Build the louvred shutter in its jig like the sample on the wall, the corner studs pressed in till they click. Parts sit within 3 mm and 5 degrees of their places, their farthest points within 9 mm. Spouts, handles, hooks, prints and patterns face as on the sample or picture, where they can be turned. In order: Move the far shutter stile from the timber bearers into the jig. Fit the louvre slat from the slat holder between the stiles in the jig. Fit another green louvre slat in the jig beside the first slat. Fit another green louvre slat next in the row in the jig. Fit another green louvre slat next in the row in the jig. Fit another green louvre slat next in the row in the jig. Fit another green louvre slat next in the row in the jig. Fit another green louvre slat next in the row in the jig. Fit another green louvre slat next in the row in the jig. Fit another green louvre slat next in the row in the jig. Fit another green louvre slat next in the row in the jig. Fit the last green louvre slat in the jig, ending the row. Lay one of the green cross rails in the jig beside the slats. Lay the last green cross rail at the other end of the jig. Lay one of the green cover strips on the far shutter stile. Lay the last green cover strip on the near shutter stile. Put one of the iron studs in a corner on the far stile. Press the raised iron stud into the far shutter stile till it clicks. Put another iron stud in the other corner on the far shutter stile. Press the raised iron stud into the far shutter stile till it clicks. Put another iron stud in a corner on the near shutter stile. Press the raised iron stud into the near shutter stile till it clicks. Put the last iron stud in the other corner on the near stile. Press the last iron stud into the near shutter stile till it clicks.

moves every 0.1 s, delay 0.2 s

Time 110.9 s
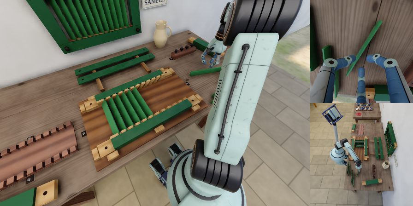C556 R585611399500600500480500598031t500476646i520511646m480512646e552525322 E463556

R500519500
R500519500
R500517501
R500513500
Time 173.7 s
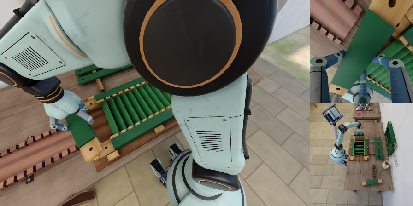C556 R430601302502600495579501562060t500450647i525521645m475521645e507512282 E463556

R509509511500506499500
R505509506500503500500
R502507502
R500503500
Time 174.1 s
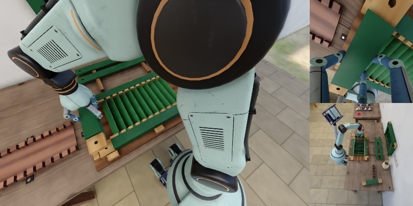C556 R435604309503600495587500550060t500450647i525521645m475521645e510511284 E463556

hold
hold
hold
hold
R501502498
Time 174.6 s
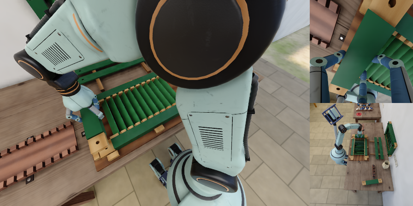C556 R436605309503600496587500550060t500450647i525521645m475521645e510511284 E463556

R501505497501500501500
R501506498
R501506500500500501500
R500505501
R499503502
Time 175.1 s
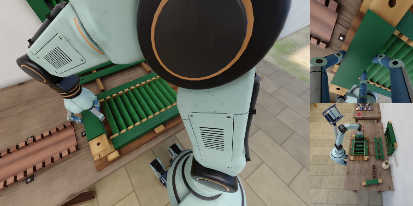C556 R436607308502600497587500550060t500450647i525521645m475521645e511511284 E463556

R499502501501500501500
R500503500502500501500
R501503499502500501500
R501504499502500502500
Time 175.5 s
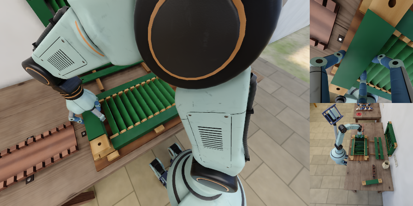C556 R436609309501600497587501550060t500450647i525521645m475521645e510511284 E463556

R500506499
R501509499
R501509500
R502508501
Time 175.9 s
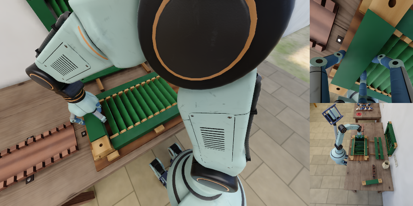C556 R436612309499600500587501550060t500450647i525521645m475521645e511511284 E463556

R502507501
R502507501
R501507500
R500505500
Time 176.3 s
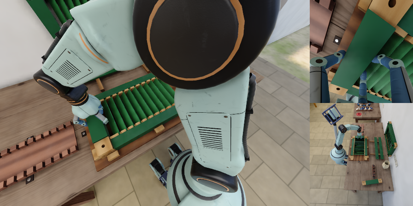C556 R436616309499600500587501550060t500450647i525521645m475521645e510512284 E463556

R500502500
R500500500i496492498m504490498
hold
hold
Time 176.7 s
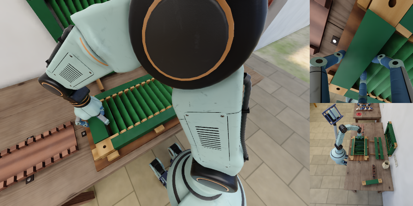C556 R437618309499600500586501550061t500449646i525521645m475521645e509512284 E463556

hold
R500500500t500508499i498496499m502495499
Rt500499500i499500500m501500500
Rt500498500i502501500m498501500
Rt500496500i504502500m496502500
Rt500490500i517507501m483507501
Rt500487500i524509501m474510501
Rt500494500i519506501m480506501
Rt500502500i510502500m490502500
Rt500506500m498499500
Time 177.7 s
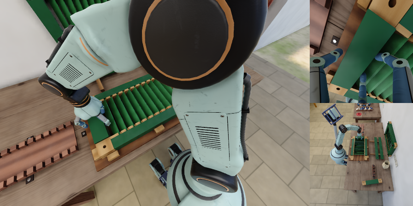C556 R437618309499600500587501550088t500439647i539527646m461527646e509512284 E463556

Ri501499500
R500498500
R500494500
R500488500
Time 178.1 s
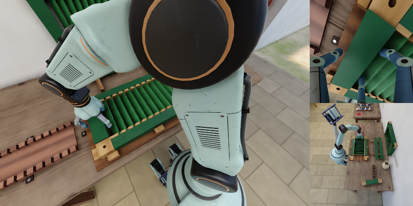C556 R437618309499600500587501550098t500442647i549529646m451529647e509512284 E463556

R500481500
R500477500
R500479500
R500484500
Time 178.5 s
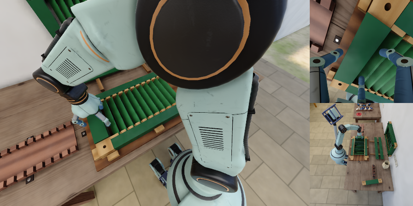C556 R437613309499600500587501550098t500443647i549528646m451529647e511511284 E463556

R500490500
R500494500
hold
hold
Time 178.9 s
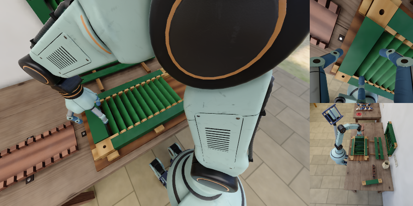C556 R436606309499600500586501550098t500443647i549528646m451529647e513510283 E463556

hold
B501498499
B505493497
B511486493
B516479490
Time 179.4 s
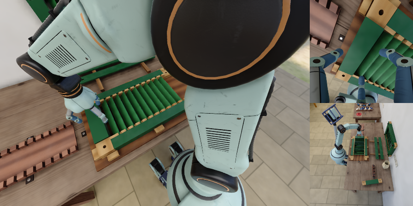C556 R437605309499600500587501550098t500443647i549528646m451529647e514510283 E463556

R500500502500500500500 B520474487
B523470486
B524468484
B525467484
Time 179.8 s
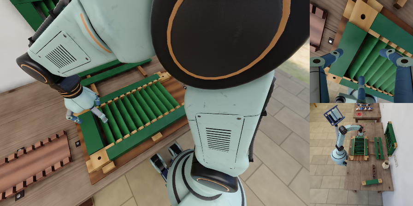C556 R437605309499600500587501550098t500443647i549528646m451529647e514510283 E463556

B524468484
B521471486
R500500499 B518476488
B514482491
